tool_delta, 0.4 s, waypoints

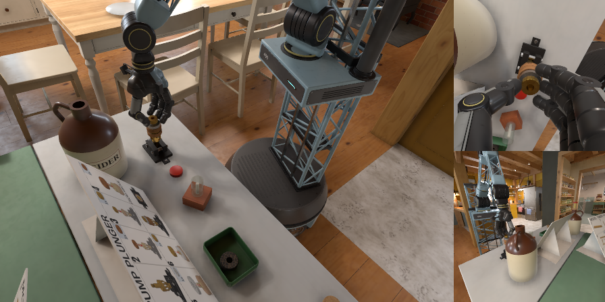R -203 603 722, 0 100 0, 62 0 79, 26, tips 0 -24 176, 30 17 177, 0 25 179, -30 18 177. Camera 767, 5 72 69, 100 -7 0

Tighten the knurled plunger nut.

R499502500500500475503t500499500i500502500m500501500r500502500
